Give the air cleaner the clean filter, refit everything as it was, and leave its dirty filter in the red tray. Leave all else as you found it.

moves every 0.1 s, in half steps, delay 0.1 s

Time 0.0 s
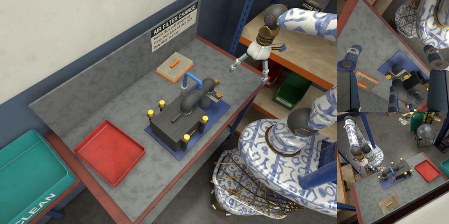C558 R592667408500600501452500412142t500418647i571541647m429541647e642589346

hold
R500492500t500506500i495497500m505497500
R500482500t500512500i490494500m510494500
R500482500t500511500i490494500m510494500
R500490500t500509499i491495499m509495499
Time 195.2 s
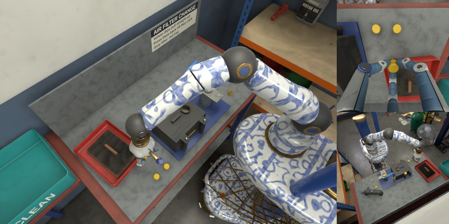C558 R480697326498600499404498473014t500485646i514508646m487507646e550599351

R510462592
R512462590
R510462589
R509462590
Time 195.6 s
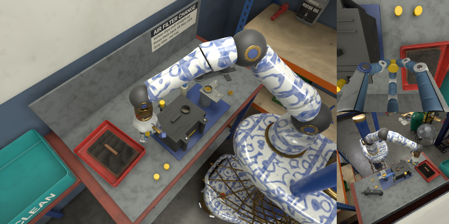C558 R482688346498600499404498473014t500485646i514508646m487507646e557594361

R509466587e524494542
R510472580
R508486562
R504496539
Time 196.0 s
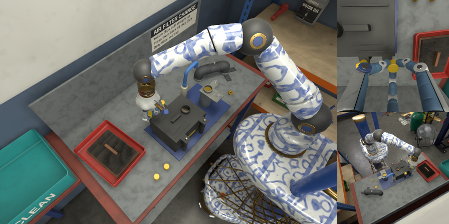C558 R484683363498600499404498473014t500485646i514508646m487507646e561593368

R504502520
R502502507
Ri486492492m515492492
hold
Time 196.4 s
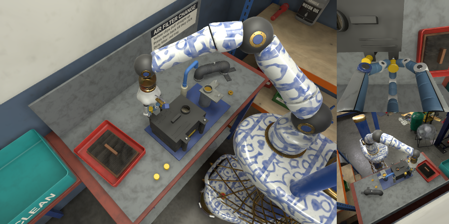C558 R484683366498600500404498473014t500485646i514508646m487507646e562593369

hold
R500510500500498500500
R500520500
R500524500
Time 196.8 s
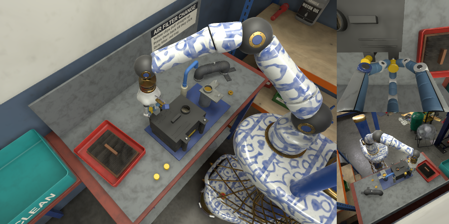C558 R484685366498600500404498472014t500485646i514508646m487507646e561594370

R500522500
R500514500
R500504500
hold
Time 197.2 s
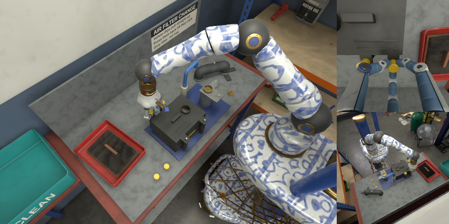C558 R484688366498600500404498472014t500485646i514508646m487507646e560595370

hold
R500506500t500517491i479488486m522487485
R500516500t500522486i472484479m529484478
R500520500
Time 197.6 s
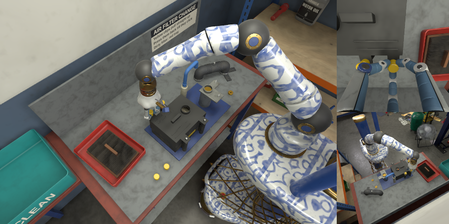C558 R484689366498600500404498472013t500486645i514507645m487507646e560595370

R500522500t500525484i469483476m532483475
R500520500t500525484i468482474m532482474
Ri468482475m532482474
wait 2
R500510500
R499502499
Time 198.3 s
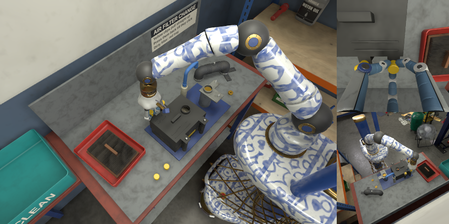C558 R484690366498600500404498472012t500487645i513507645m488506645e560596370

R499496499
R500492500
R500492500
hold
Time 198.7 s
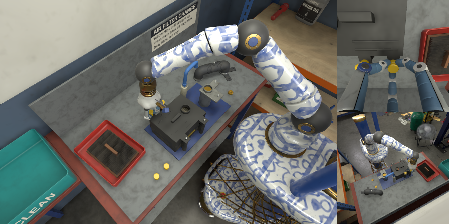C558 R484690366498600500404498472012t500486645i514507645m488506645e560595370

hold
Rt500514493i482490489m518490489
Rt500501500i499500500m501500500
Rt500499500i500501500m499500500
Rt500499499i501501499m499501499
Rt500499499i501501499m499500499
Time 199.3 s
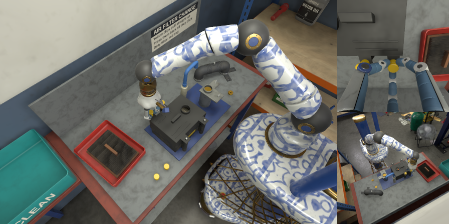C558 R484689366498600500404498472018t500483646i516508646m486508646e560595370

R500498500t500498499i501501499m499501499
Rt500493500i505504500m493504500
Rt500492501i505504501m493504501
Rt500494501i504503501
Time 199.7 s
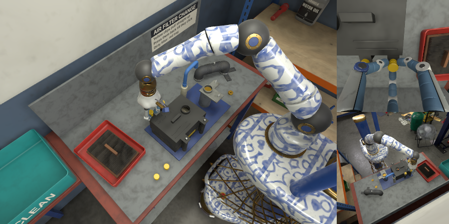C558 R484689366498600500404498472028t500478646i520511646m481510646e560595370

Rm497502501
R500490500
R500470500
R501456490
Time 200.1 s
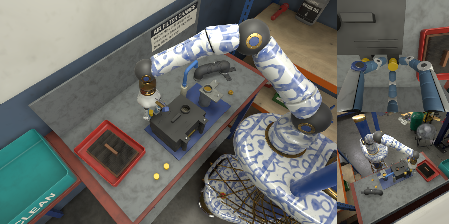C558 R484686366498600500404498472033t500475646i521512646m478512646e561594369

R505452469
R506472443
R510506419
R511534406499500499500
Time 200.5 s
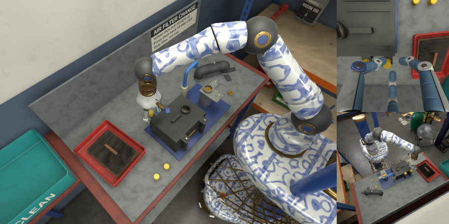C558 R485681354498600500404498472033t500475646i521512646m478512646e562590364

R509548405
R511552406
R511554406
R511554406
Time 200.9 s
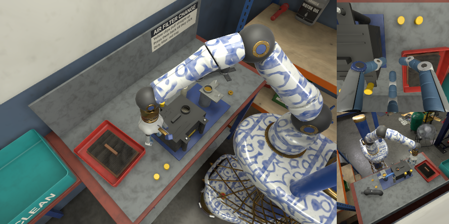C558 R488692333499600499404499472033t500475646i521512646m478512646e557591356

R509552408e472522463
R511552409e470524461
R510550413e472524457
R509544423e476522458
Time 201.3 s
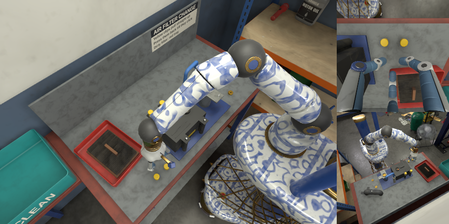C558 R490704313499600499404499472033t500475646i521512646m478512646e550596346

R508532445e483518468
R506518467
R502506486
hold
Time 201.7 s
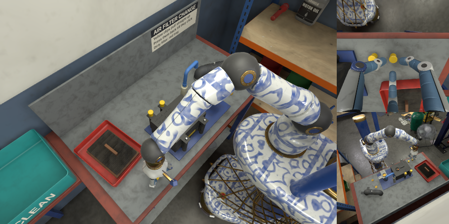C558 R492709305499600499404499472033t500475646i521512646m478512646e548599341

hold
R499500501
hold
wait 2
R501518501
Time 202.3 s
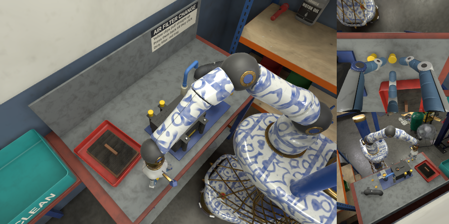C558 R491709305499600498404499472033t500475646i521512646m478512646e548599342

R499538501
R499546501501502499500
R500540500
R500524500
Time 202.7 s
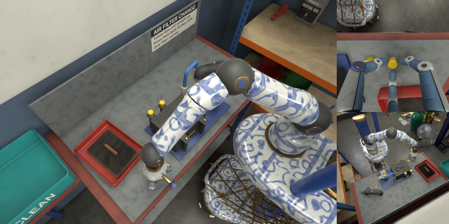C558 R491717305500600499404500473033t500475646i521512646m478512646e545604340

hold
hold
Rt500502500i498499500m502499500
Rt500504500i496498500m504498500
hold
